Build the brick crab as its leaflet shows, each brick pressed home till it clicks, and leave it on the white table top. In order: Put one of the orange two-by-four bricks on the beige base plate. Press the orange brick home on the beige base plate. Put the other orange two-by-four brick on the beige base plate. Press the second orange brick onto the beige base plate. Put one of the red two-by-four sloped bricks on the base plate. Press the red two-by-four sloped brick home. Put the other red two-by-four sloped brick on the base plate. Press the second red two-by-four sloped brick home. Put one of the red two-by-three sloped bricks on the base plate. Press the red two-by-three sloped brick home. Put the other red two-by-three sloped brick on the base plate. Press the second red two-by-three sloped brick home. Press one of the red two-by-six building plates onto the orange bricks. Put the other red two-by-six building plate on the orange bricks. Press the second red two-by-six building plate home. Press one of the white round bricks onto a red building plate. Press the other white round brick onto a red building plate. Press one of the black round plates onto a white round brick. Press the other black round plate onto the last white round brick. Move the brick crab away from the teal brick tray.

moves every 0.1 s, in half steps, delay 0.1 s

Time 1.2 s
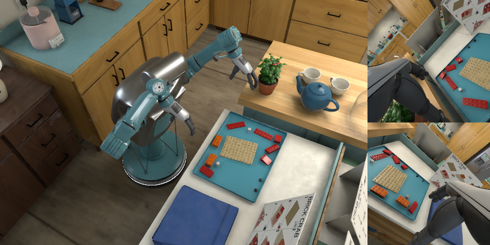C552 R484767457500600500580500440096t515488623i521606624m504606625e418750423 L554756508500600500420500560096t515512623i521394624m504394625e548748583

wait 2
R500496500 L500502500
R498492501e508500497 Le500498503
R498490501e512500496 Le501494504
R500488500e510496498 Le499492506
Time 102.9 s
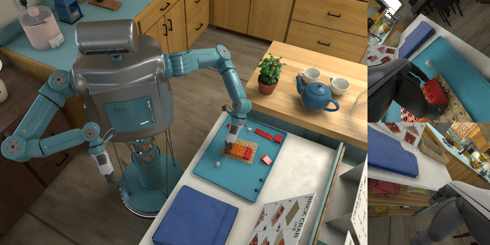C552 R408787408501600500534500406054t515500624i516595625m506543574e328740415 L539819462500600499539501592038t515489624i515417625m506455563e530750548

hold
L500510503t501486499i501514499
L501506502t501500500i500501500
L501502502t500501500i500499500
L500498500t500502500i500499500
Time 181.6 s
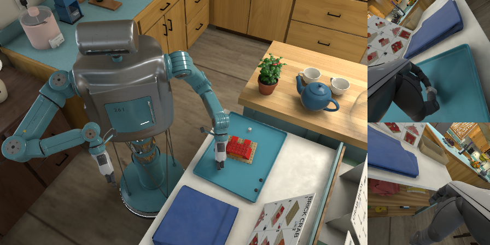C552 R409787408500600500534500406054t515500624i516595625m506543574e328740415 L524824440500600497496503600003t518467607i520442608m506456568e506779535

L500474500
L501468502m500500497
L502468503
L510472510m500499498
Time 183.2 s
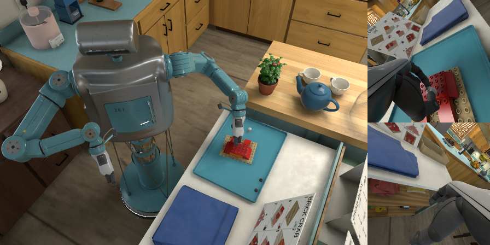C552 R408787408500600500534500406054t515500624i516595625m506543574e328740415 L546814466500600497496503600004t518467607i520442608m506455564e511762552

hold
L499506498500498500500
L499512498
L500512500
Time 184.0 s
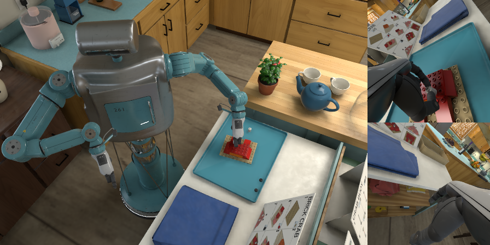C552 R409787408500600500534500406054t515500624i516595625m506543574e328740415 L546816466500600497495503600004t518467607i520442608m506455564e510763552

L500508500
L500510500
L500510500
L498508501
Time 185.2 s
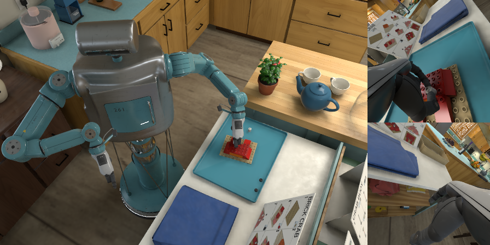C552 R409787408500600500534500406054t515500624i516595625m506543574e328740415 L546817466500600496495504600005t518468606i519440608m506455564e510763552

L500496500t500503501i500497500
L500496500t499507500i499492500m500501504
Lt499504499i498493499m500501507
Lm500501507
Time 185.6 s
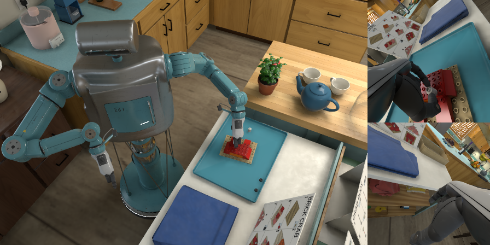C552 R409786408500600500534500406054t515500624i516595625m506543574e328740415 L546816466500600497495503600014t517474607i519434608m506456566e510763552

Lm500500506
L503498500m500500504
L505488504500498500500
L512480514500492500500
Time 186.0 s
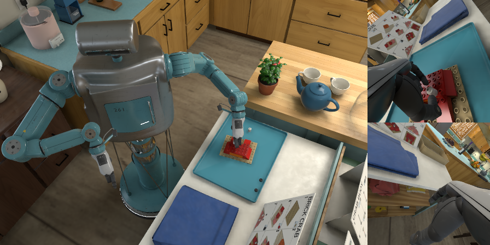C552 R409787408500600500534500406054t515500624i516595625m506543574e328740415 L547815466500600497495503600015t517475606i517432607m506457573e511762552

L531484534500478500500
L550496558500464500500
L565502572500456500500
L570504578500452500500
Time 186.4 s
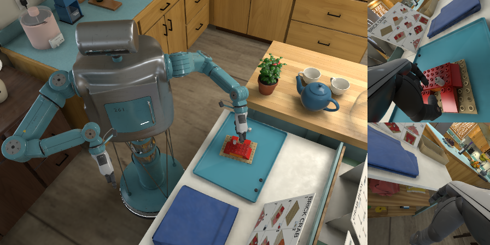C552 R409787408500600500534500406054t515500624i516595625m506543574e328740415 L554813475501600497476503597015t517475606i517432607m506457574e505761556

L566504573500454500500
L557506563502462499500
L535514539503476500500
L516522516502488499500
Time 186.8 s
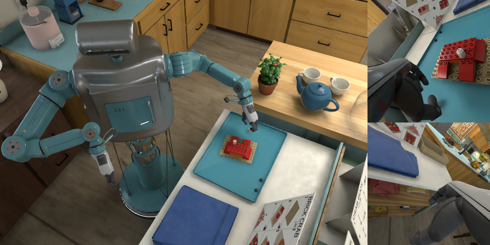C552 R409787408500600500534500406054t515500624i516595625m506543574e328740415 L567814489501600497448503586015t517475606i517432607m506457574e501761557

L505518504
L500506500500500500500
hold
L500500500
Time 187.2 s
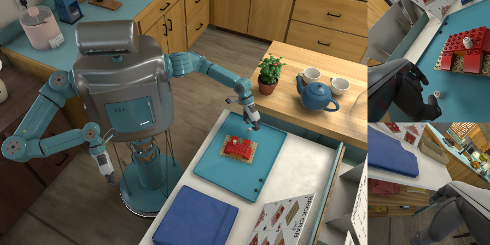C552 R408787408500600500534500406054t515500624i516595625m506543574e328740415 L568817490501600497446503584015t517475606i517432607m506457574e501762556

L500502500
L500512500
L499522498
L500526500
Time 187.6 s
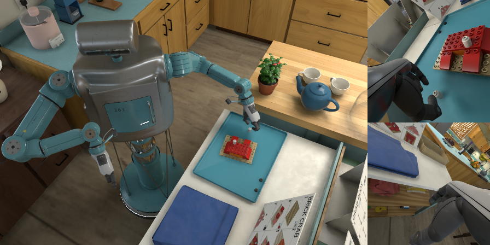C552 R409787408500600500534500406054t515500624i516595625m506543574e328740415 L568819490501600498446503584015t517475606i517432607m506457574e500763556

L500526500
L500524500
L500518500
L500510500
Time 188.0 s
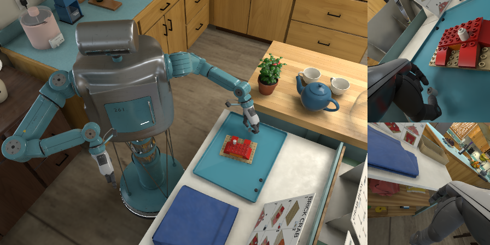C552 R409787408500600500534500406054t515500624i516595625m506543574e328740415 L568824490501600498446503584015t517475606i517432607m506457574e500764554

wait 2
Lt500497500i500502500
Lt500495500i500505500
hold
Li501505500
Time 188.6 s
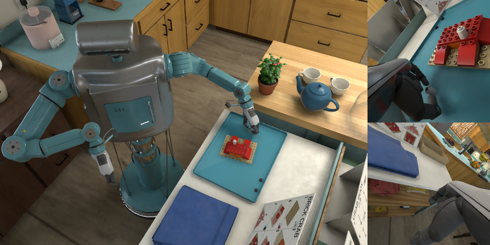C552 R409787408500600500534500406054t515500624i516595625m506543574e328740415 L568824490501600498446503584011t517471606i517435608m506457574e500765554

Li501505500
Lt501498500i501505500
Lt500498500i500505500
Lt500497500i500505500
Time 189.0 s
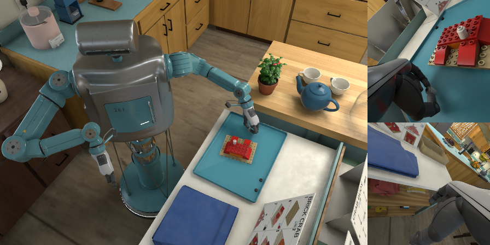C552 R409787408500600500534500406054t515500624i516595625m506543574e328740415 L568824490501600498446503584005t517469606i519440608m506457574e500765554

Lt500499499i500502499
L500502500t501495497i501504497m500500497
Lt501492496i501507495
Lt501493497m500500497
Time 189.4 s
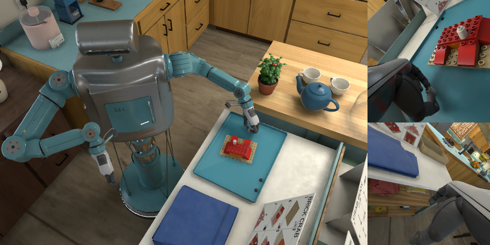C552 R409787408500600500534500406054t515500624i516595625m506543574e328740415 L568825490501600498446503584003t518467606i518441607m506457571e500765554

Lt501492497i502509496m500500497
Lm500500497
Lm500500497
L500498500
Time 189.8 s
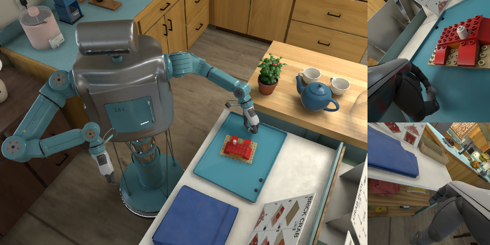C552 R409787408500600500534500406054t515500624i516595625m506543574e328740415 L568824490501600497446503584003t518467606i519441608m506457568e500765554

L500488500m500500497e497502500
L498478497
L494476485
L489478471m500499498
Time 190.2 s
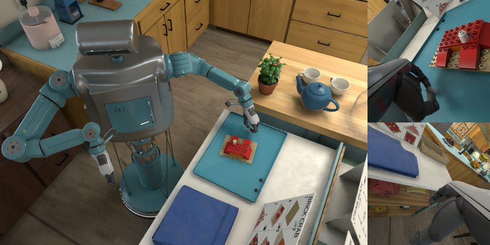C552 R408787408500600500534500406054t515500624i516595625m506543574e328740415 L568821489501600498446503584003t518467606i519441608m506457565e500765554

L483478451
L473476434
L469474421
L468472417
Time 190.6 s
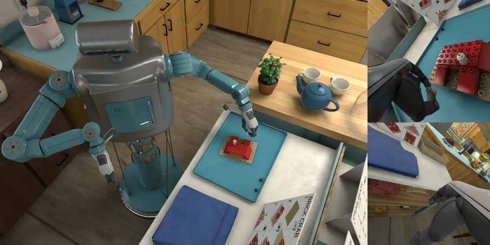C552 R409787408500600500534500406054t515500624i516595625m506543574e328740415 L563816476501600498446503584004t518467606i519441608m506456564e501769550

L470474423
L474480435
L484496460
L492510481
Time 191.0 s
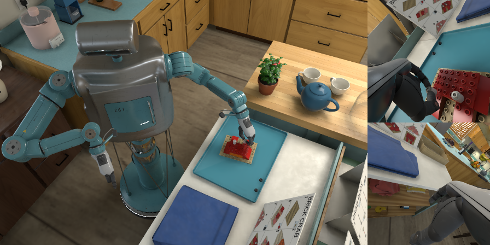C552 R409787408500600500534500406054t515500624i516595625m506543574e328740415 L558812462502600498446503584004t518467606i519441608m506456564e505774543

L497512495
hold
hold
hold
L501506502
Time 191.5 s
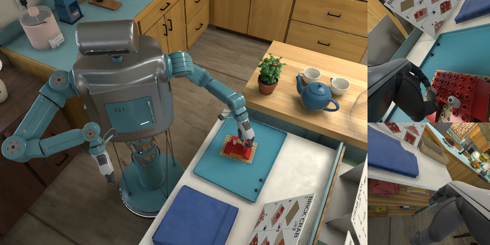C552 R409787408500600500534500406054t515500624i516595625m506543574e328740415 L557814462501600498446503584004t518467606i519441608m506456564e504774543

L503510500
L501510502
L501508502
hold
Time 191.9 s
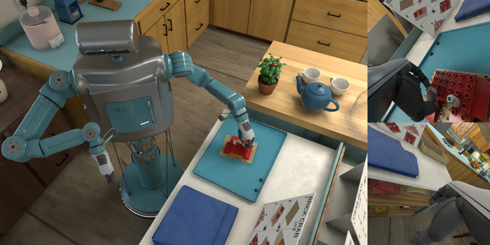C552 R409787408500600500534500406054t515500624i516595625m506543574e328740415 L557815462501600497446503584004t518467606i519441608m506456564e504774543

hold
hold
L500506500
L500510500
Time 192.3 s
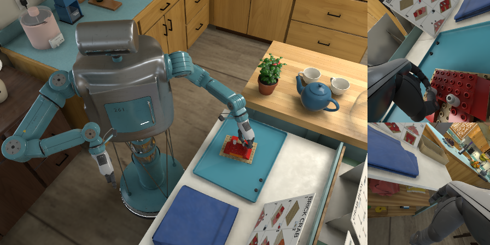C552 R408787408500600500534500406054t515500624i516595625m506543574e328740415 L557815462501600497446503584004t518467606i519441608m506456564e504774543

L498512501
L498514501
hold
hold
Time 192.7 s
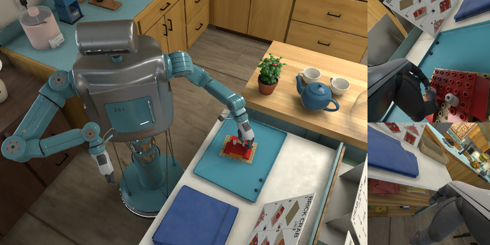C552 R408787408500600500534500406054t515500624i516595625m506543574e328740415 L557817462502600497446503584004t518467606i519441608m506456564e503775543

hold
hold
L500504500
L500502500
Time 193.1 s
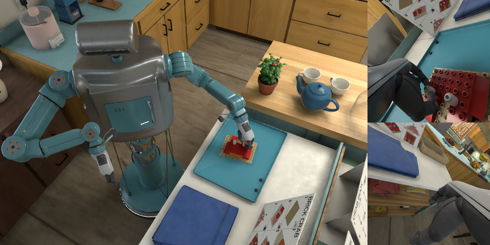C552 R408787408500600500534500406054t515500624i516595625m506543574e328740415 L557817462502600497446503584004t518467606i519441608m506456564e503775543

L500500500
hold
L502500499
hold
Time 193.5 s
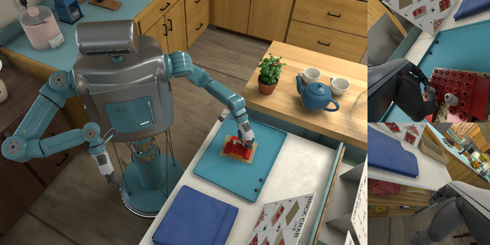C552 R408787408500600500534500406054t515500624i516595625m506543574e328740415 L557817462501600498446503584004t518467606i519441608m506456564e503775542

L500500500
hold
L500500500502500499500
L500500500502500496500
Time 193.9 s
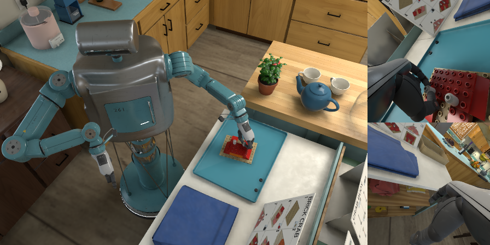C552 R409786408500600500534500406054t515500624i516595625m506543574e328740415 L557817462502600498446503584003t518467606i519441608m506456564e504775542

L499502498504502495500
hold
L500502500502500499500
hold
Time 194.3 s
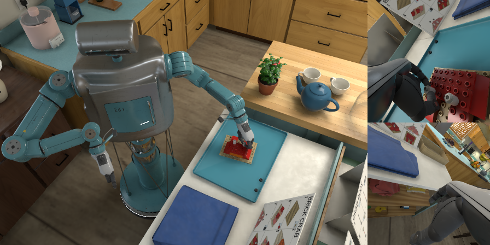C552 R409787408500600500534500406054t515500624i516595625m506543574e328740415 L557817462504600500447502584004t518467606i519441608m506456564e503775542

L500502503
L497502502
L496502501
L498502497
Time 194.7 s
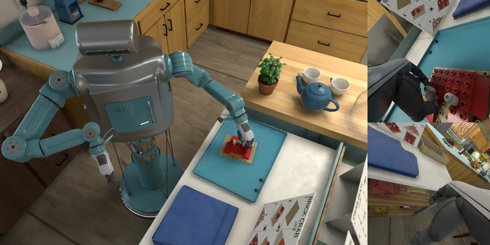C552 R409787408500600500534500406054t515500624i516595625m506543574e328740415 L557817462504600500446502584004t518467606i519441608m506456564e503775542

L499502496
L502502496
L503500498
L504500499
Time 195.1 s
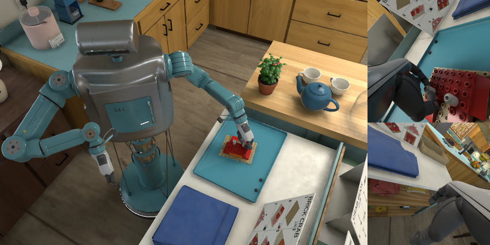C552 R408787408500600500534500406054t515500624i516595625m506543574e328740415 L557817461504600500446502584004t518467606i519441608m506456564e503775542

L504500502
L502500503
hold
hold
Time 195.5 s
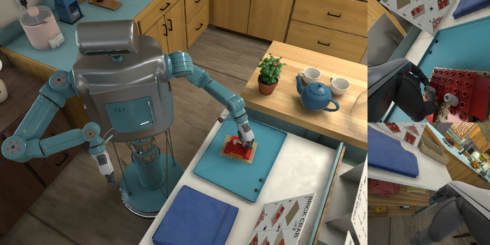C552 R409787408500600500534500406054t515500624i516595625m506543574e328740415 L558817462504600500446502584004t518467606i519441608m506456564e503775542

L497502500
hold
hold
hold
L500504500t500492496i501511494m500499499
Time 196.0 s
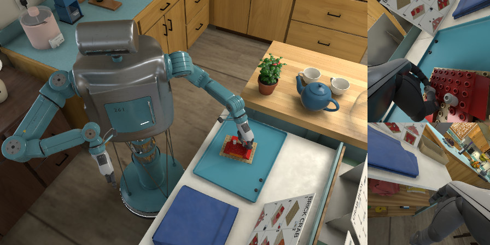C552 R409787408500600500534500406054t515500624i516595625m506543574e328740415 L557817462504600500446502584004t518467606i519441608m506456564e503775542

L498508501
L498512501
L500514503
hold
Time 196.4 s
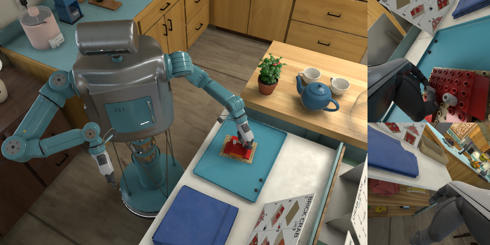C552 R408787408500600500534500406054t515500624i516595625m506543574e328740415 L557818462504600499446503584004t518467606i518441608m506455563e503775542

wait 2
L501506502t500496498i501506497
L501504502t500499500i500501500
L500500500t500501500i500499500
L500498500t500502500i500498500
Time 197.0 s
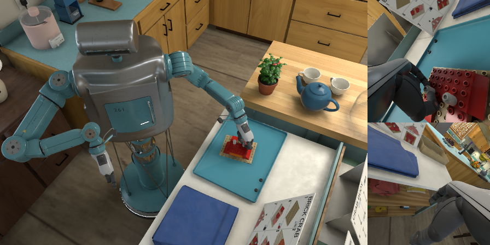C552 R408787408500600500534500406054t515500624i516595625m506543574e328740415 L557818462504600500446502584005t518467606i518440608m506455563e503775542

L502496499t500503500i500498500
L502494499t500503500i500497500
Lt499508502i499492500m500501504
Lt499505501m500502507
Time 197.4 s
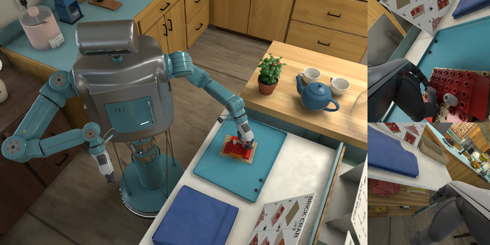C552 R409786408500600500534500406054t515500624i516595625m506543574e328740415 L557817462504600500446502584012t518472607i518436608m506455564e503775542

Lt499503500m500502507
Lt500500499m500501507
L500498500t500499499i500501500
L500484500i500501500
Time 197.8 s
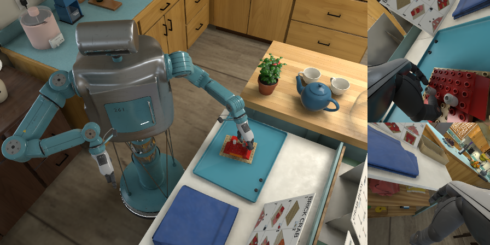C552 R409786408500600500534500406054t515500624i516595625m506543574e328740415 L557817462504600500446502584016t517475607i517431608m506457573e503775542

L501468494500504500500m500499502
L504470470500516500500e537494486
L507480441501532502500e564494470
L510492417500544503500
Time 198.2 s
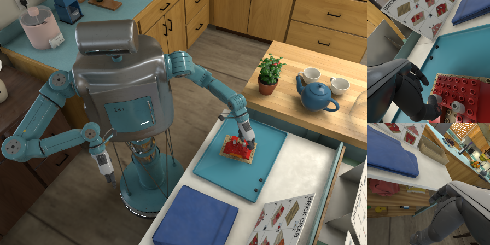C552 R408786408500600500534500406054t515500624i516595625m506543574e328740415 L558811456504600500457502590015t517474606i517432608m506456574e511774539

L511498401500552503500
L512500396500554503500
L512500396498556501500
L511498397498556501500
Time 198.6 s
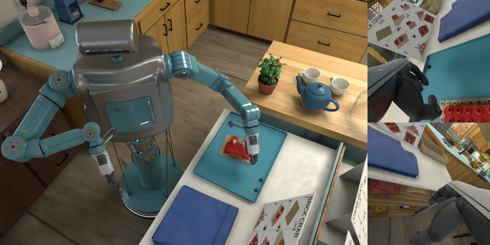C552 R409787408500600500534500406054t515500624i516595625m506543574e328740415 L560811434502600499495501600015t517474606i517432608m506456574e531769524

L511498397498554501500e561478389
L512500396500554503500e543482374
L513502400498552504500
L511512421498542501500
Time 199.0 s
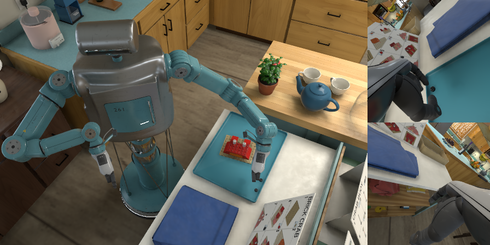C552 R409787408500600500534500406054t515500624i516595625m506543574e328740415 L563811413499600498534502594015t517474606i517432608m506456574e542764498

L506524447497528500500
L502532472497514500500
L500532490
L500522500
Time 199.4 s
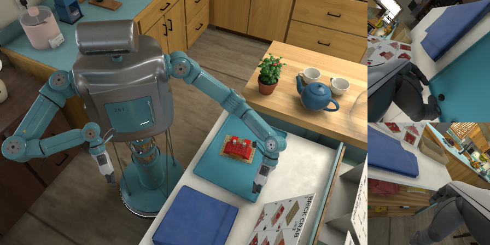C552 R409787408500600500534500406054t515500624i516595625m506543574e328740415 L564817405498600497546503589015t517474606i517432608m506456574e541764486

hold
hold
hold
L500510500
L503522500
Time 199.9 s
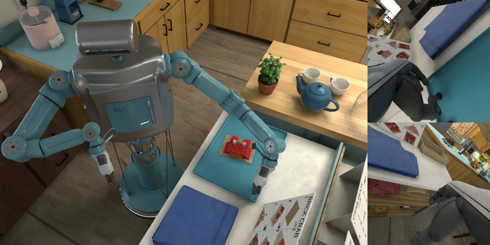C552 R409787408500600500534500406054t515500624i516595625m506543574e328740415 L564818405499600497546503589015t517474606i517432608m506456574e540764486

L503528500
L500526500
L500524500
L500520500
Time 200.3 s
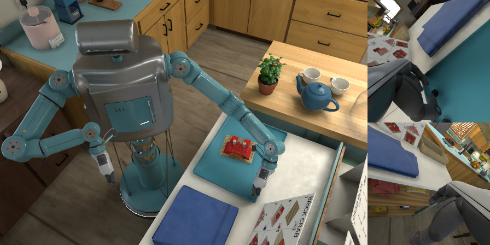C552 R409787408500600500534500406054t515500624i516595625m506543574e328740415 L564824405499600497546503589015t517474606i517432608m506456574e539765484

L500512500
hold
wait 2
Lt501495500i501505500
hold
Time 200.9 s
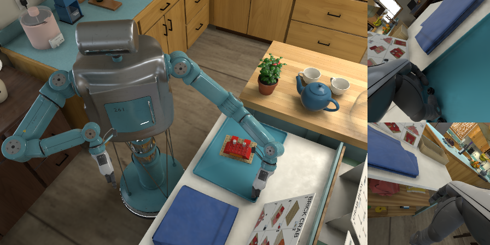C552 R409787408500600500534500406054t515500624i516595625m506543574e328740415 L564826405499600497546503589015t517474606i517432608m506456574e538766483

Li500505500
Lt500498500i500505500
Li501505500
Lt500498500i501505500
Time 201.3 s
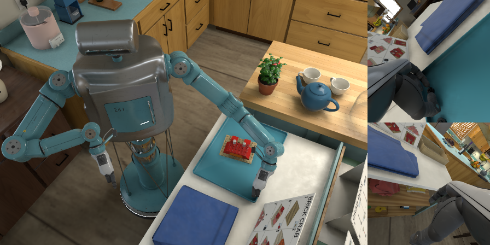C552 R409787408500600500534500406054t515500624i516595625m506543574e328740415 L564826405499600497546503589007t518469607i518439608m506456574e538766483

Lt500497500i501505500
Lt500496500i500505500
Lt500499499i500502499
Lt500497498i500504497m500500498
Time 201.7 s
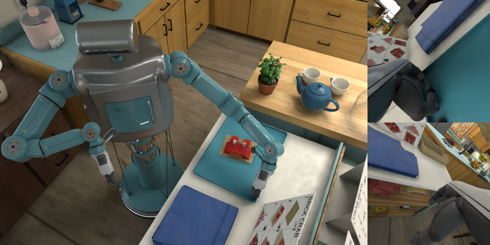C552 R408786408500600500534500406054t515500624i516595625m506543574e328740415 L564826405499600497546503589004t517468608i518442609m506456574e538766483

Lm500500497
Lt500495497i501506497m500500497
Lm500500497
Lt501494497i502507496m500500497
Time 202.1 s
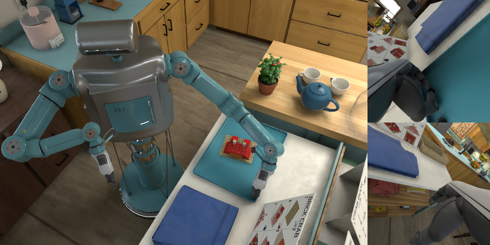C552 R409787408500600500534500406054t515500624i516595625m506543574e328740415 L564826405499600497546503589004t518468607i518442609m507456571e538766483

hold
L500494500t500493497i501508496m500500497
L498482501
L498474511t500492496i501509495m500500497
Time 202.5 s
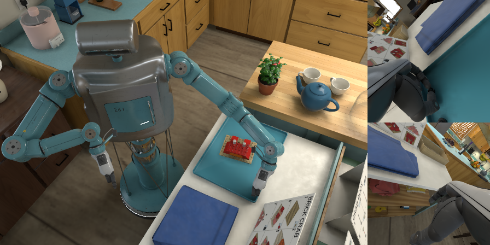C552 R409787408500600500534500406054t515500624i516595625m506543574e328740415 L564824405499600497546503589004t518468607i518442609m507456568e539765484

L497476527
L494478551t501490495i502510495m500500497
L492480572
L489478589
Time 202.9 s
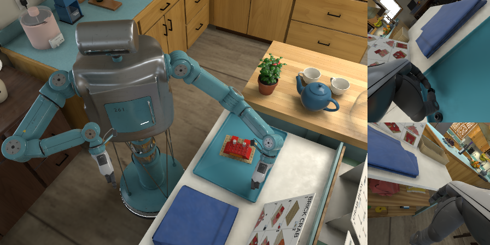C552 R409787408500600500534500406054t515500624i516595625m506543574e328740415 L563819415499600497546503589003t518468607i518442609m507456564e541765497

L487476597i502510494m500499499
L487474600501502502500
L487474600
L487474600
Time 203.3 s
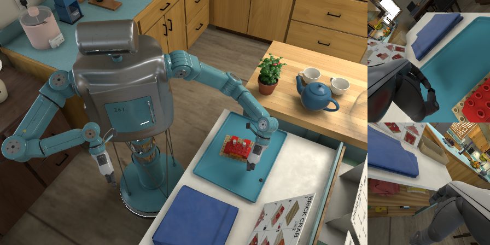C552 R409787408500600500534500406054t515500624i516595625m506543574e328740415 L560814436499600497546503589004t518468607i518442609m507455563e540762519

L487476600
L489478596
L489480586500500500500
L492490565
